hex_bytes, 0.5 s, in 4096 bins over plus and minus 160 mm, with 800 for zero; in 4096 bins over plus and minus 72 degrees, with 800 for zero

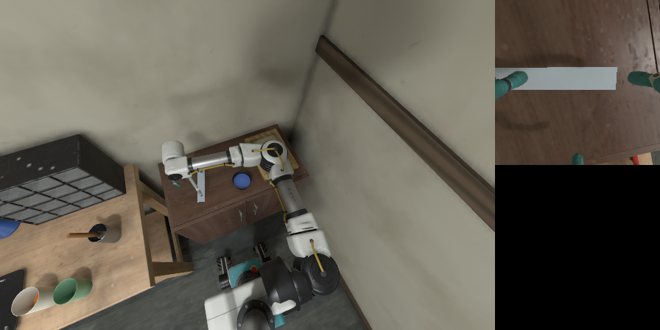R -274 873 359, 0 100 0, -39 0 -92, 136, tips 0 -74 200, 64 37 199, -65 37 200. Base. Head -19 62. Camera 1769, 0 88 47, 100 0 0

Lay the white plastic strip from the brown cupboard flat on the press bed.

70C86AAC17FE7FF7F23178007DA80182680B8017EB80C801800800800800800
